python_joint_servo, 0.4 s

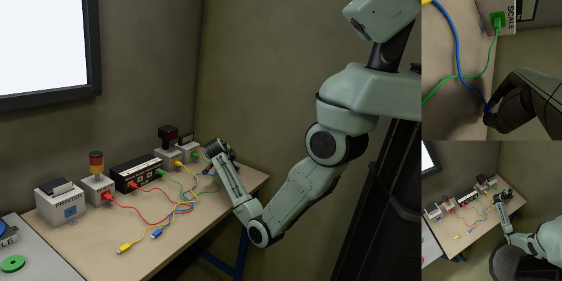R joints 41 15 111 -51 -88 -12, 343 -484 31, -62 -40 -67, 49 -87 7, 3, tips 18 40 149, 21 73 150, 8 53 85, -13 49 75. Torso joints 511. Base. Camera 283 722 666, 14 -91 -40, -98 -19 10
arm.servo_j([0.714, 0.265, 1.929, -0.884, -1.535, -0.209])
arm.gripper.move(0.003)
arm.move_thumb(0.018, 0.040, 0.149)
arm.move_index(0.021, 0.073, 0.150)
arm.move_middle(0.008, 0.053, 0.085)
arm.move_ring(-0.013, 0.049, 0.075)
torso.move(0.511)
base.move(0.000, 0.000, 0.000)

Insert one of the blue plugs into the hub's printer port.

arm.servo_j([0.714, 0.276, 1.939, -0.886, -1.551, -0.224])
arm.gripper.move(0.000)
arm.move_thumb(0.020, 0.048, 0.147)
arm.move_index(0.023, 0.066, 0.148)
arm.move_middle(0.008, 0.053, 0.079)
arm.move_ring(-0.013, 0.050, 0.070)
